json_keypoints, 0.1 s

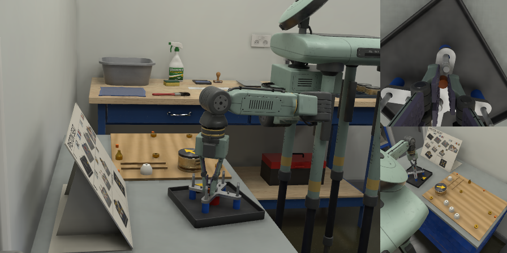R 583 458 929, 0 0 -100, 91 -41 0, 9. Base. Camera 874 1636 1415, -18 -95 -25, -98 18 5
{"arm": {"points": [583.0, 458.7, 1049.2, 569.7, 464.3, 929.2, 596.2, 452.4, 929.2]}, "base": [0.0, 0.0, 0.000]}

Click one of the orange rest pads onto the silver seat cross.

{"arm": {"points": [582.9, 458.8, 1038.2, 573.9, 462.4, 918.2, 592.1, 454.3, 918.2]}, "base": [0.2, 0.2, 0.000]}
